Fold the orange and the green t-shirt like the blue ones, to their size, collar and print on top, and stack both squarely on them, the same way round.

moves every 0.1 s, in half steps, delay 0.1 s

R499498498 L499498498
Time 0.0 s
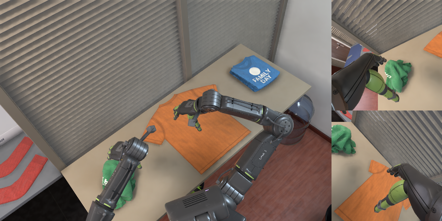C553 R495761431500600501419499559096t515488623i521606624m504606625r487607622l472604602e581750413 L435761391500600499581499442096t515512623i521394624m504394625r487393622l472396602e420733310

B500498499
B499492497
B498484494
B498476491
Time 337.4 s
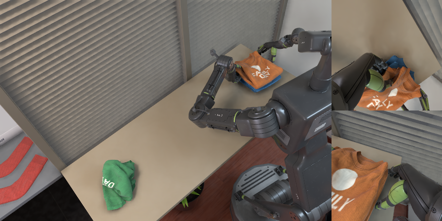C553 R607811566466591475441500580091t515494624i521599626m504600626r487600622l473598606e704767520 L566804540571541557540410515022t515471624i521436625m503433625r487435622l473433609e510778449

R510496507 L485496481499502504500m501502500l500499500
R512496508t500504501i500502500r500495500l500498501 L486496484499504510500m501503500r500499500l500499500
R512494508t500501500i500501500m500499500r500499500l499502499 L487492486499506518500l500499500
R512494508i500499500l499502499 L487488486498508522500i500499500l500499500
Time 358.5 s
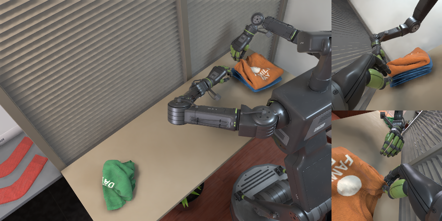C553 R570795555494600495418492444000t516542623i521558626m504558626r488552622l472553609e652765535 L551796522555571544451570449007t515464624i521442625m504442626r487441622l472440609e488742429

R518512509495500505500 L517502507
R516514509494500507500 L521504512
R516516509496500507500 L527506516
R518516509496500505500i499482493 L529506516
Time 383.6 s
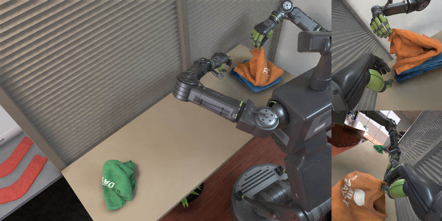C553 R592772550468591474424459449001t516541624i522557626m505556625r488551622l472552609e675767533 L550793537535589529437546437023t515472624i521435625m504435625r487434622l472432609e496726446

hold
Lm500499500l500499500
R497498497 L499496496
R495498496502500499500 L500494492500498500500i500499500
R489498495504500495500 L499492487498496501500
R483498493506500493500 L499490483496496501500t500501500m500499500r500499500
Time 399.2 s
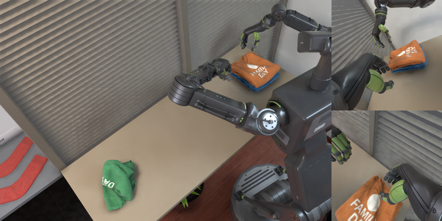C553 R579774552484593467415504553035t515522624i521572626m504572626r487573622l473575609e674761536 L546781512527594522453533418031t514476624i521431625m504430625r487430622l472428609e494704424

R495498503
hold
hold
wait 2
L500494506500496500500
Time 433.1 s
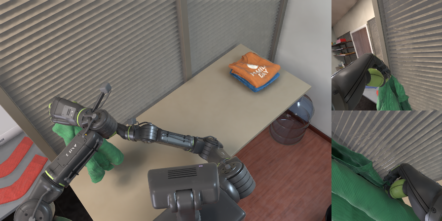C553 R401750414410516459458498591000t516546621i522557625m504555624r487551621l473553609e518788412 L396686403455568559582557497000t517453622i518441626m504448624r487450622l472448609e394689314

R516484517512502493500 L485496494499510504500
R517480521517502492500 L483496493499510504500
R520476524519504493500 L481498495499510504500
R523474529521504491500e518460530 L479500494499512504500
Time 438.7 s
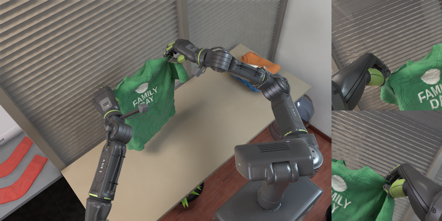C553 R482701466434570528454433558000t516547621i522557626m503555624r487551621l473552609e587734446 L430703425488570571547567442000t518450621i519441626m504448624r487450622l472448609e433713307

B477453499
B481460499
B485468500
B489477500
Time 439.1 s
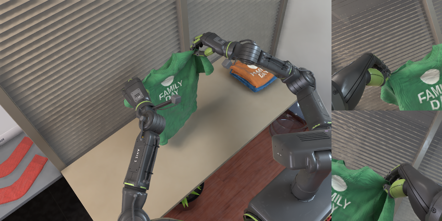C553 R510701473434570528454433558000t516547621i522557626m503555624r487551621l473552609e610734451 L458703432488570571547567442000t518450621i519441626m504448624r487450622l472448609e456713313

B493486500
L495498495500502500500
L497498495
hold
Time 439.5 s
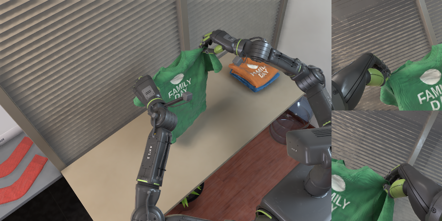C553 R517701474434570528454433558000t516547621i522557626m503555624r487551621l473552609e617734453 L465703434488570571546567442000t518450621i519441626m504448624r487450622l472448609e463713314

hold
hold
hold
hold
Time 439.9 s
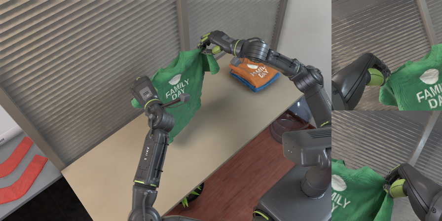C553 R515702474434570528454433558000t516547621i522557626m503555624r487551621l473552609e617734453 L463703433489570571546567442000t518450621i519441626m504448624r487450622l472448609e463713314

hold
hold
hold
hold
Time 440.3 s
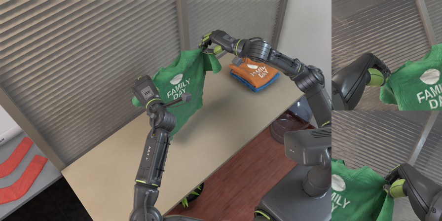C553 R516701474434570528454433558000t516547621i522557626m503555624r487551621l473552609e618734453 L464703434489570571546567442000t518450621i519441626m504448624r487450622l472448609e463713314

L503496497
hold
hold
hold
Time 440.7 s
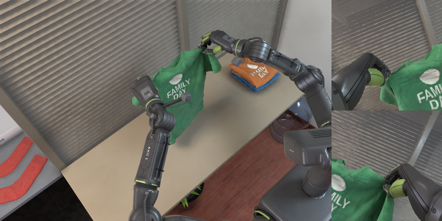C553 R516701474434570528454433558000t516547621i522557626m503555624r487551621l473552609e618734453 L464703433489570571546567442000t518450621i519441626m504448624r487450622l472448609e463712314

hold
hold
L502498499
hold
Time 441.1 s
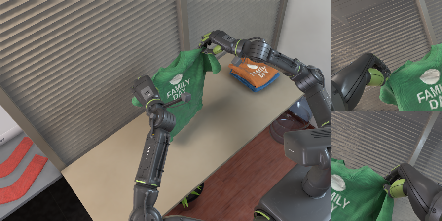C553 R516701474434570528454433558000t516547621i522557626m503555624r487551621l473552609e618734453 L464703433489570571546567442000t518450621i519441626m504448624r487450622l472448609e463712314

hold
hold
hold
hold
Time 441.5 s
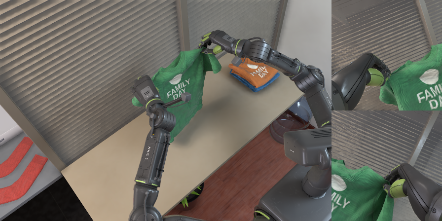C553 R516701474434570528454433558000t516547621i522557626m503555624r487551621l473552609e618734453 L464703434489570571546567442000t518450621i519441626m504448624r487450622l472448609e463712314

hold
hold
hold
hold
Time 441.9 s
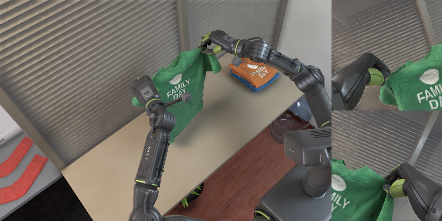C553 R516701474434570528454433558000t516547621i522557626m503555624r487551621l473552609e618734453 L464703434489570571546567442000t518450621i519441626m504448624r487450622l472448609e463712314

hold
hold
R499494502 L499496502
R496494507 L495494505
R490496514 L488494513
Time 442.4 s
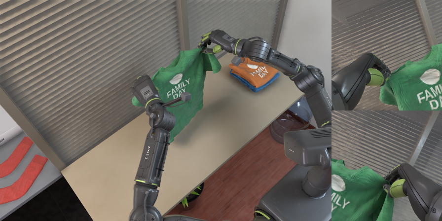C553 R516701474434570528454433558000t516547621i522557626m503555624r487551621l473552609e617734453 L464703434489570571546567442000t518450621i519441626m504448624r487450622l472448609e463712315

R484498520 L482496520
R475498528502500501500 L477500529501498502500
R469500535 L472500534
R465502544502502501500 L466500540501498502500
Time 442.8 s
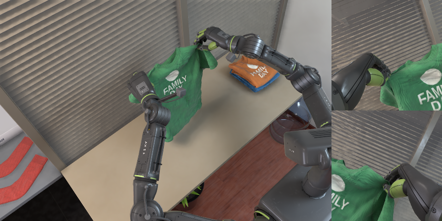C553 R511701480434570528454433558000t516547621i522557626m503555624r487551621l473552609e614734452 L459703440488570571546567442000t518450621i519441626m504448624r487450622l472448609e464713319

R462500547504502501500 L463502543
R462502545 L462504545499498502500e513498548
R465504544 L463504543501498502500e516496546
R468504541504502501500 L468502539501498502500
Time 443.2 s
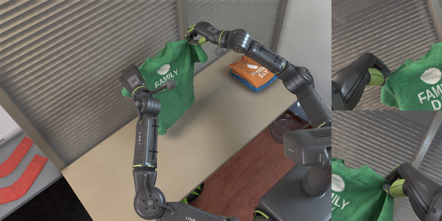C553 R502702491434569529454432557000t516547621i522557626m503555624r487551621l473552609e606733451 L450704450486570571546568442000t518450621i519441626m504448624r487450622l472448609e466713327

R468504539 L469506537501496502500
R471504535 L472506534
R474506532504500501500 L474508532501498504500
R475508530504502501500 L475508530501498504500
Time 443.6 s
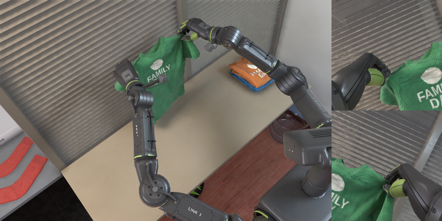C553 R495704500434569531454431556000t516547621i522557626m503555624r487551621l473552609e598731449 L443705458484569571546568443000t518450621i519441626m504448624r487450622l472448609e469713336

R475510528504502501500 L477510529
R478512525504502499500 L480512527501498502500
R481516524 L481516524501496504500
R484518518502504501500 L484518518
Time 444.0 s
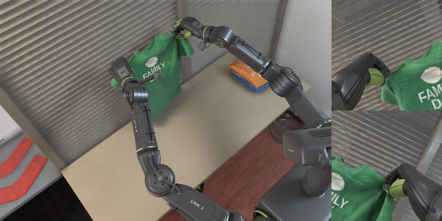C553 R490707507435568533454430555000t516547621i522557626m503555624r487551621l473552609e592729446 L438708466482568571545570444000t518450621i519441626m504448624r487450622l472448609e473715345

R488520511502504501500 L490522514499498502500
R497524503 L499526504499498502500
R506530493502502499500 L506528493
R513536483e523530515 L513534483499498502500
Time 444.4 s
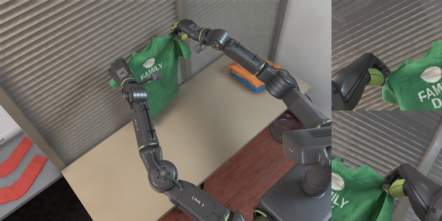C553 R487712510436568535455430555000t516547621i522557626m503555624r487551621l473552609e588730444 L436714469480568570545570445000t518450621i519441626m504448624r487450622l472448609e475717349

R517540476 L521540477499498502500e478514475
R522544475 L524546474
R525548472501500498500 L525550472
R526550468 L525552470
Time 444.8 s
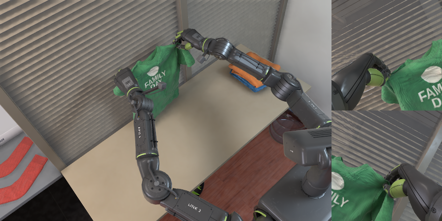C553 R491721506436568536455429555000t516547621i522557626m503555624r487551621l473552609e595738448 L439723464478568570545571445000t518450621i519441626m504448624r487450622l472448609e470721343

R526556466500500500500 L528554466
R532560461 L532560461
R537564457 L537564457
R540566453e550552500 L540566453e484544460
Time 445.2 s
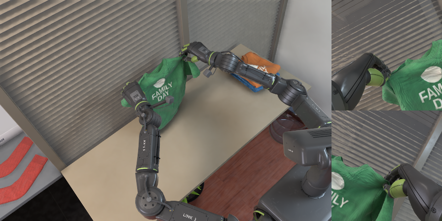C553 R496733499437568537456429555000t516548621i522557626m503555624r487551621l473552609e604750450 L444734458478568570545571445000t518450621i519441626m504448624r487450622l472448609e465731334

R541566451 L541566451
R541566449 L541566451
R541568449 L541568451
R541564451 L540564453
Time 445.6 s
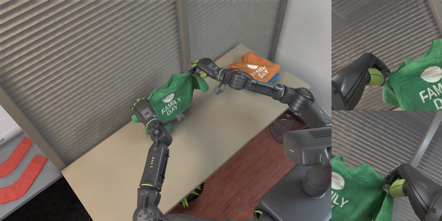C553 R505749488437568537456429554000t516548621i522557626m503555624r487551621l473552609e616763449 L454751446478568570545571445000t518450621i519441626m504448624r487450622l472448609e461741324

R540562453 L540562453499500502500e499536466
R540560453499500502500 L540560453e501534467
R538558453501500502500 L540560453502500501500e503538468
R538558453 L540560453502500501500
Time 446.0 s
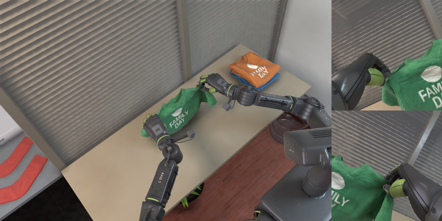C553 R514763478436567537456428554000t516547621i522557626m503555624r487551621l473552609e626774444 L462765436477568570544571445000t518450621i519441626m504448624r487450622l472448609e461750316

R540558453502500501500 L538558453501500502500
R540558453501500502500e546534470 L538558453501500502500
R540556453 L540556453501500502500
R539554451502498501500 L540556453501500502500
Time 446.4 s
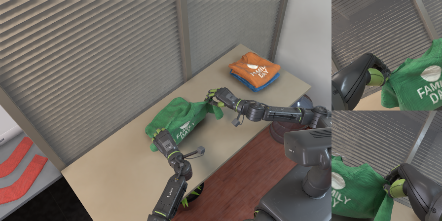C553 R521775469435566538457427553000t516547621i522557626m503555624r487551621l473552609e637782438 L469776427476566571544573447000t518449621i519441626m504448624r487450622l472448609e462759308

R540552453504500501500 L540554453e510528472
R538550453 L538550453502500501500e510524474
R538548455501500502500 L538548455503500503500e512526472
R538546455503500503500 L540548455503502503500e514528473
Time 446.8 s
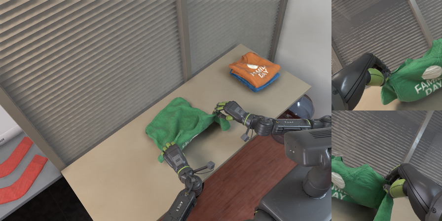C553 R530788457435565539458426552000t516547621i522557626m503555624r487551621l473552609e646790429 L478789416475565572543574448000t518449621i519441626m504448624r487450622l472448609e464766301

R540546455503500503500 L538546455503500503500e515528475
R538544455503500503500 L538544455503500503500e515526475
R537542457503500503500 L538542455503500503500e515524477
R537538457503500503500 L537540457503500503500
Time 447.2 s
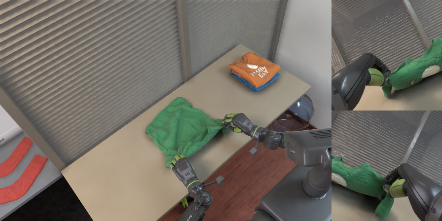C553 R538798448433562541459423550000t516547621i522557626m503555624r487551621l473552609e656795418 L486799406474562574541577450000t518449621i519441626m504448624r487450622l472448609e467772296

R535536456505500504500 L535538458503500503500
R534532460505500504500e533508451 L534532460503500503500
R532528461503500503500e530502459 L532528461503500503500
R528522468503500503500 L528524468503500503500
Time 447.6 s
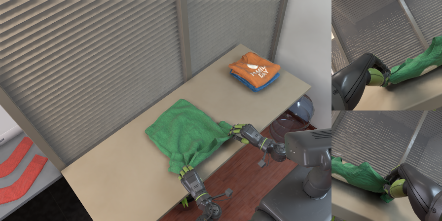C553 R545806439432559543461421547000t516547621i522557626m503555624r487551621l473552609e664798406 L493807397473559576539579452000t518449621i519441626m504448624r487450622l472448609e471777291

R522518473 L524518474503500503500
R519514478501500502500 L519512478
R513508483 L515510484502500501500
R509506490 L510506488
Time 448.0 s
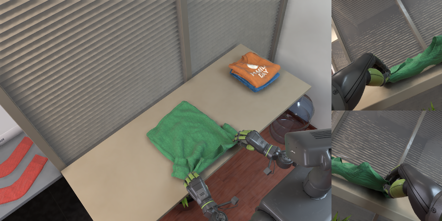C553 R549809434431557544463419546000t516547621i522557626m503555624r487551621l473552609e668798399 L498810392472557577538580454000t518449621i519441626m504448624r487450622l472448609e473780288

R506502493502500501500 L506502493
hold
hold
hold
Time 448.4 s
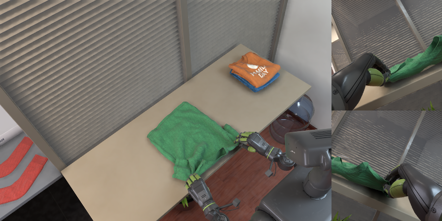C553 R550810432430557544463419545000t516547621i522557626m503555624r487551621l473552609e670797398 L499811391471557577538581454000t518449621i519441626m504448624r487450622l472448609e474780287

hold
hold
R500500500 L498500499
hold
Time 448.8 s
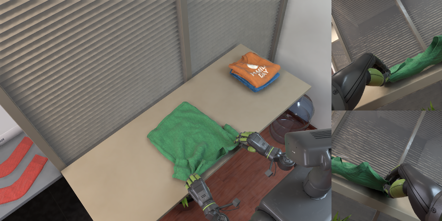C553 R550810432430557544463419545000t516547621i522557626m503555624r487551621l473552609e669797398 L499811391472557577538581454000t518449621i519441626m504448624r487450622l472448609e474780287

R500498500 L500498500
hold
hold
hold
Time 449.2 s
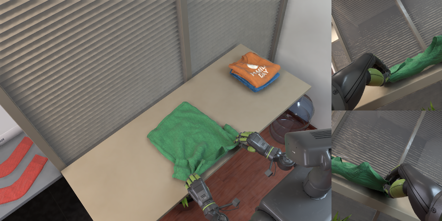C553 R550810432430557544463419545000t516547621i522557626m503555624r487551621l473552609e669798398 L499811391471557577538581454000t518449621i519441626m504448624r487450622l472448609e474780287

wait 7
R501500498
R501500496 L499500498
R500502492500502500500 L497500495499500502500
R501504488502502501500 L496502493
R501508484502502501500 L496502493501498502500
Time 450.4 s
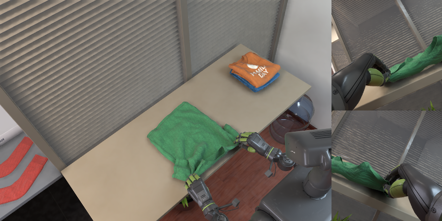C553 R550810432430557544463419545000t516547621i522557626m503555624r487551621l473552609e669798397 L498812391471557577538581454000t518449621i519441626m504448624r487450622l472448609e474780287

R501510482502502501500 L494504492
R502510480502502499500 L495504490501498502500
R502512480502502499500 L493504488499498504500
R502512480504504501500 L493504490499496504500
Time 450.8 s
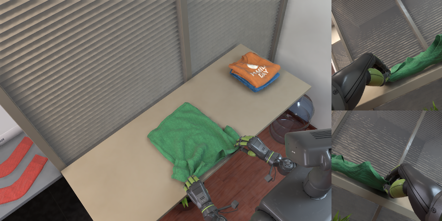C553 R550813428431556546464418545000t516547621i522557626m503555624r487551621l473552609e669800393 L497813389469556577537582455000t518449621i519441626m504448624r487450622l472448609e474780286

R501510482 L494504492
R501508484502502501500 L496504493501498502500
R499506487 L496502493
R500504492 L497502495
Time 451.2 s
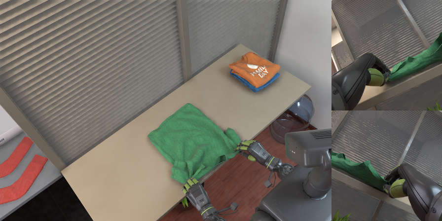C553 R550815424432555549465417544000t516547621i522557626m503555624r487551621l473552609e668801390 L495814387467555576536582456000t518449621i519441626m504448624r487450622l472448609e474780285

R501502496
hold
hold
hold
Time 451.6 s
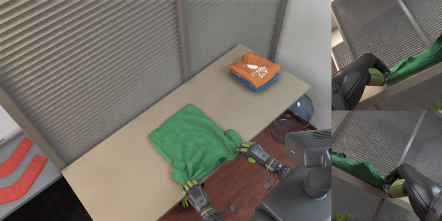C553 R550816423432555549465417544000t516547621i522557626m503555624r487551621l473552609e668802389 L495814386466555576536583456000t518449621i519441626m504448624r487450622l472448609e474780284

hold
Lt500484491i501519493
Lt499492496i501515495m501502499r500498500l500498500
Lt497507502i501506498m500496501r500493500l500494500
L501496498t497515503i501500499m500493501l501494500
Lt496519503i501497499m500489501r500490500l500492500
L502496499t497517503m500492501l500493500
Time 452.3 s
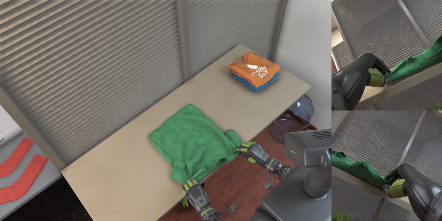C553 R550816423432555549465417544000t516547621i522557626m503555624r487551621l473552609e668802389 L495814386466555576536583456000t517456622i520443625m504445624r487445622l472443609e474779284

L502496499t499509501i501494500m500494500r500493500l500493500
L503494497t500503500m500497500l500495500
L504494493t500503499i500494500m500496500r500495500l500494500e498496501
L507494491t500503500e498496501
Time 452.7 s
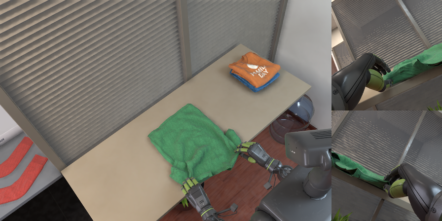C553 R550816423432555549465417544000t516547621i522557626m503555624r487551621l473552609e668802389 L495814386466555576536583456019t515471625i521438625m504436625r487436622l472435609e474779284

L507494490t500504500i500495500m500496500r500495500l500495500
L506492485499500498500m500497500
L505492481497502495500t500503500i500497500m500497500r500497500l500497500
L505488474496504493500m500498500
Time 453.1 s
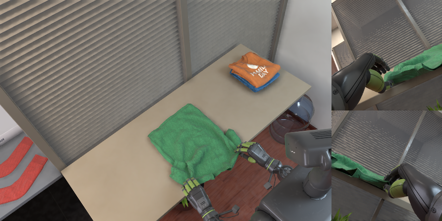C553 R550816423432555549465417544000t516547621i522557626m503555624r487551621l473552609e668802389 L496812383467556576536582456029t515475624i521431625m504432625r487430622l472428609e474778283

L503486468494504492500t500503500i500498500m500497500r500498500l500498500
L498486464493504490500m500498500
L491486466491506489500i500498500m500498500r500498500l500498500
L485486473489508488500
